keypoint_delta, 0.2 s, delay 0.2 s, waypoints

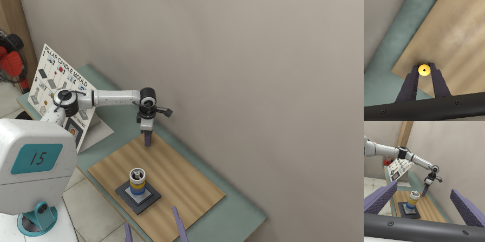R -23 962 503, -25 10 96, 93 -24 27, 128. L -67 1262 1037, 0 100 0, -4 0 -100, 27. Camera 1291, 5 74 68, 100 -6 0

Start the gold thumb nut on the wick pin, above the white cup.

L499490497501500507502500493
